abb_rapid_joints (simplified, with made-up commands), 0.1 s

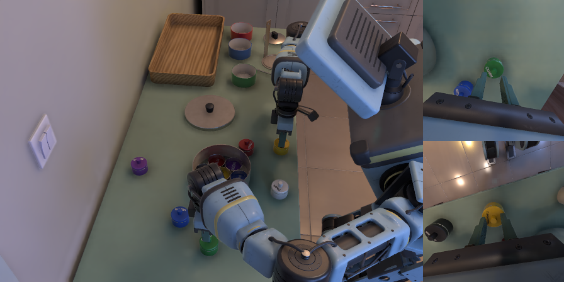R joints 112 45 -86 136 84 -93 91, 352 -159 51, 0 0 -100, 1 100 0, 30. L joints 134 45 -107 99 98 -81 52, 534 249 84, 0 0 -100, 0 100 0, 30. Torso joints 354. Base. Camera 419 854 1049, 12 -69 -71, -99 -16 -1
T_ROB_R: MoveAbsJ [111.6,45.3,-85.9,136.3,83.8,-92.7,91.1], v10, fine, tool0;
T_ROB_R: g_MoveTo 30.3;
T_ROB_L: MoveAbsJ [134.3,45.5,-107.3,99.3,98.1,-81.1,51.8], v10, fine, tool0;
T_ROB_L: g_MoveTo 29.9;
Set_torso [354.0];
Set_base [0.0,0.0,0.0];

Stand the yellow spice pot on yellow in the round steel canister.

T_ROB_R: MoveAbsJ [111.6,45.3,-85.9,136.1,83.8,-92.7,90.9], v10, fine, tool0;
T_ROB_R: g_MoveTo 10.3;
